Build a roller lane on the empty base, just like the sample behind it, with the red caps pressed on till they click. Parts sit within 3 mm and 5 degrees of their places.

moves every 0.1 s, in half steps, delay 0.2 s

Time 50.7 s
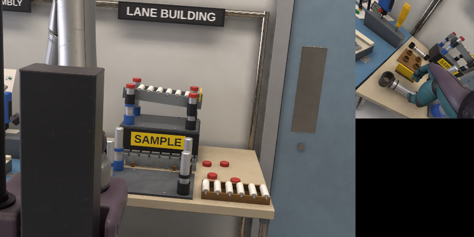C513 R417618577501599514507486599038t515520624i524573626m506574625r490540566l479539559e441490515

hold
R504514499
R504528499500498500500e490512546
R503540497
R502544499
R502544499
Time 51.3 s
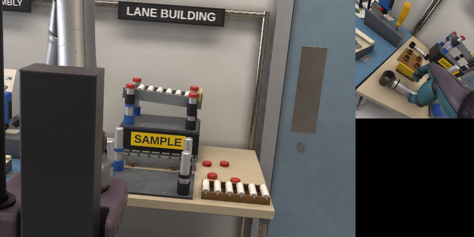C513 R417620577501599514507486599038t515520624i524573626m506574625r490540566l479539559e440491518

R502540499
R502528499
hold
R502504499
hold
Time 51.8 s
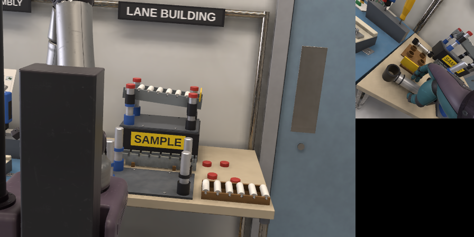C513 R417629577501599514506486599038t515520624i524573626m506574625r490540566l479539559e436496531

hold
Rt500505500i500494500m500495500
hold
Rt500505500i500494500m500495500
Rt500504500i500494500m500495500
Rt500504500i500498500m500495500
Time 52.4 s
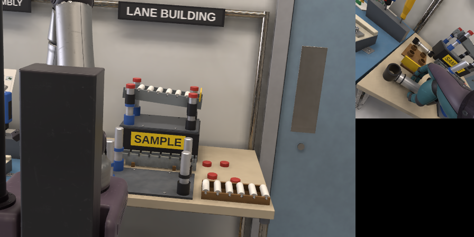C513 R417629577501599514506486599031t515523624i524569626m506570625r490540566l479539559e435496533

Rt500504500m500495500
Rt500502499i500496499m500499499
Rt500506498i499494498m500498498r500500499l500501499
Rt501511497i499492498m500495498r500500497l500500497
Rt501512497l501500497
R502488499r500500497l501500497
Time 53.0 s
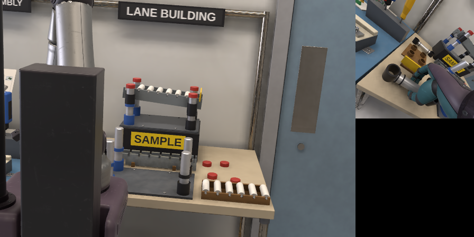C513 R417629577501599514506486599024t515526624i524565625m507566625r490540565l479539558e435496533

R502466499r500500497l501501498
R503436500500502500500l500500498
R507404502500506500500r500500497l500500498
R511382509500512500500
R514372517501522502500r500501497l500501498
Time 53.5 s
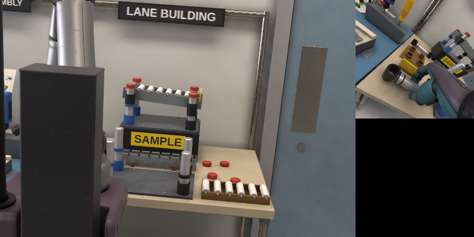C513 R418622578502599514507486599023t515527624i524565626m507565625r490540561l479539554e440492521

R519378525501530502500
R523398533500540503500
R529422536498546501500r500501498l500501499
R531444539497550500500
R534460539497550500500
